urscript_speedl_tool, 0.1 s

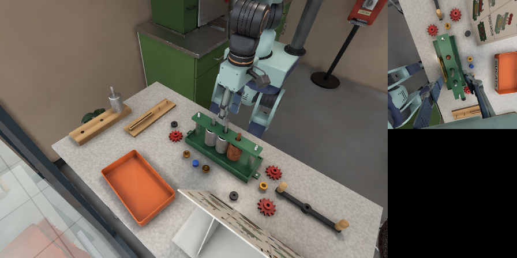R 123 450 473, 0 100 0, -63 -1 -77, 60. Base. Camera 671, 2 75 67, 100 -2 0

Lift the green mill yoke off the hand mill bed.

speedl(in_tool([0.001, -0.003, 0.131, 0.00, 0.00, 0.00]), a=5)
rq_move(143)
set_base([0.000, 0.000, 0.00])
